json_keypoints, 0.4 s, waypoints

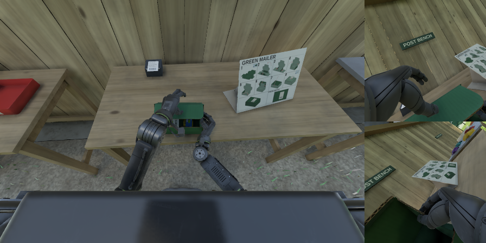R 495 -107 944, 90 40 18, 40 -91 0, 1, tips 13 29 104, 18 42 104, 3 44 104, -11 44 102, -23 42 91. L 467 0 1061, 56 -41 -72, -77 8 -64, 55, tips 13 -5 105, 20 -73 105, 5 -74 105, -8 -34 55, -18 -33 50. Base. Head 0 58. Camera 121 -2 1474, 53 0 -85, 0 -100 0
{"right": {"points": [386.8, -154.7, 923.0, 490.5, -97.1, 944.0, 499.1, -116.7, 944.1], "thumb": [13.3, 29.1, 104.2], "index": [17.9, 42.2, 104.4], "middle": [2.6, 44.1, 103.9], "ring": [-10.7, 43.7, 101.9], "little": [-22.8, 42.3, 91.3]}, "left": {"points": [400.1, 48.2, 1147.9, 438.3, 2.6, 1037.1, 496.0, -3.4, 1085.0], "thumb": [12.7, -5.5, 104.6], "index": [20.0, -73.0, 105.2], "middle": [5.4, -73.5, 105.3], "ring": [-8.0, -33.8, 55.5], "little": [-17.9, -32.5, 50.1]}, "base": [0.0, 0.0, 0.000], "head": [0.000, 1.011]}

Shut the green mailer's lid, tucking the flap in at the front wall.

{"right": {"points": [387.0, -154.9, 922.3, 490.7, -97.3, 943.0, 498.9, -115.5, 943.1], "thumb": [13.3, 39.3, 102.1], "index": [17.2, 38.2, 103.0], "middle": [3.4, 38.1, 100.7], "ring": [-10.0, 39.8, 100.2], "little": [-22.9, 42.3, 91.3]}, "left": {"points": [405.9, 44.5, 1136.9, 443.1, -0.3, 1025.4, 501.5, -6.8, 1073.3], "thumb": [12.3, -4.9, 104.4], "index": [20.2, -73.5, 105.0], "middle": [5.3, -73.7, 105.3], "ring": [-8.0, -33.8, 55.1], "little": [-17.3, -32.6, 49.4]}, "base": [0.0, -0.1, 0.000], "head": [-0.002, 1.010]}
